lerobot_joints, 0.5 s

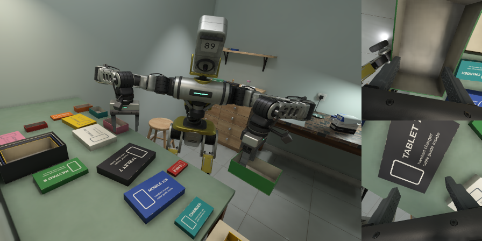R joints 110 70 -97 117 102 -98 27, 370 -300 162, 0 0 -100, 34 -94 -1, 78. L joints 99 43 -88 95 98 -97 107, 466 194 160, 0 -1 -100, 81 -59 1, 71. Torso joints 337. Base. Camera 1002 -29 526, -91 -6 -41, -12 99 11
{"right_j1.pos": 110.0, "right_j2.pos": 70.4, "right_j3.pos": -96.8, "right_j4.pos": 117.1, "right_j5.pos": 101.8, "right_j6.pos": -97.6, "right_j7.pos": 27.1, "right_grip.pos": 71, "left_j1.pos": 99.0, "left_j2.pos": 43.0, "left_j3.pos": -87.7, "left_j4.pos": 95.4, "left_j5.pos": 97.5, "left_j6.pos": -97.4, "left_j7.pos": 106.8, "left_grip.pos": 65, "t1.pos": 336.7, "forward.pos": 0.0, "left.pos": 0.0, "turn_left.pos": 0.0}

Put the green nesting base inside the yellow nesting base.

{"right_j1.pos": 110.1, "right_j2.pos": 70.3, "right_j3.pos": -96.8, "right_j4.pos": 117.0, "right_j5.pos": 101.9, "right_j6.pos": -97.8, "right_j7.pos": 27.0, "right_grip.pos": 71, "left_j1.pos": 100.1, "left_j2.pos": 53.2, "left_j3.pos": -88.4, "left_j4.pos": 85.6, "left_j5.pos": 95.5, "left_j6.pos": -100.1, "left_j7.pos": 82.8, "left_grip.pos": 68, "t1.pos": 335.9, "forward.pos": 0.0, "left.pos": 0.0, "turn_left.pos": 0.0}
